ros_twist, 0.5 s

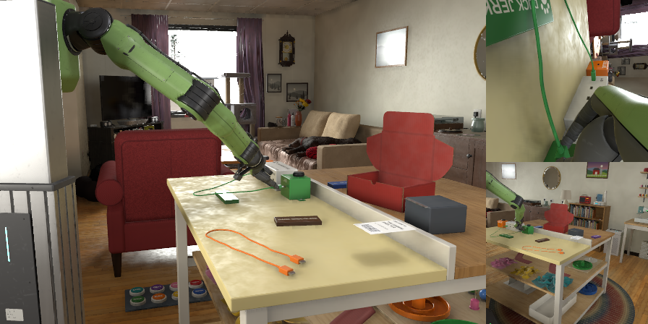R 378 -638 46, 27 -69 -67, 92 39 -2, 6, tips 13 32 124, 16 59 126, 7 45 63, -10 44 55. Base. Camera -1146 -687 387, 98 10 -17, 10 -99 -1

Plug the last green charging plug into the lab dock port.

twist: {linear: {x: 0.003, y: -0.010, z: 0.000}, angular: {x: 0.00, y: -0.03, z: 0.00}}
gripper: {position: 0.000}
thumb: {thumb_x: 0.000, thumb_y: 0.000, thumb_z: 0.000}
index: {index_x: 0.000, index_y: 0.000, index_z: 0.000}
middle: {middle_x: 0.000, middle_y: 0.000, middle_z: 0.000}
ring: {ring_x: 0.000, ring_y: 0.000, ring_z: 0.000}
cmd_vel: {linear: {x: 0.000, y: 0.000}, angular: {z: 0.000}}
